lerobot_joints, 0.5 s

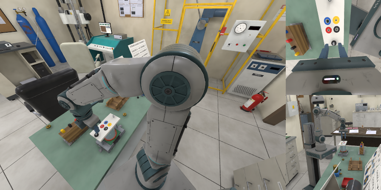R joints -79 -8 -46 126 -7 59 102, 343 157 1070, 1 0 -100, -91 -42 -1, 32. Torso joints 510. Base. Camera -9 101 1529, 61 -44 -66, -59 -81 0
{"j1.pos": -78.8, "j2.pos": -7.7, "j3.pos": -46.0, "j4.pos": 126.3, "j5.pos": -6.9, "j6.pos": 59.0, "j7.pos": 101.9, "grip.pos": 29, "t1.pos": 509.6, "forward.pos": 0.0, "left.pos": 0.0, "turn_left.pos": 0.0}

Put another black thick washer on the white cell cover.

{"j1.pos": -72.2, "j2.pos": -4.9, "j3.pos": -56.7, "j4.pos": 123.8, "j5.pos": -5.2, "j6.pos": 58.9, "j7.pos": 82.3, "grip.pos": 29, "t1.pos": 509.6, "forward.pos": 0.0, "left.pos": 0.0, "turn_left.pos": 0.0}
